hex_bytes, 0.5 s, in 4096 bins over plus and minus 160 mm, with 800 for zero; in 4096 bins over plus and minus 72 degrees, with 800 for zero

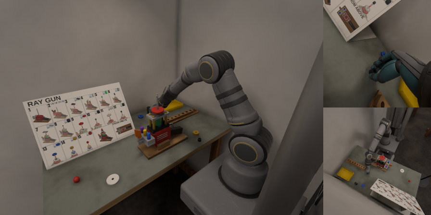R -54 459 765, -1 100 0, -78 -1 62, 10, tips 13 24 105, 21 47 106, 6 46 106. Base. Camera 507, -1 45 89, 100 3 0

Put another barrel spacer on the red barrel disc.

94E6AF2927FB7FF7A6FFF800800800800800800800800800800800800
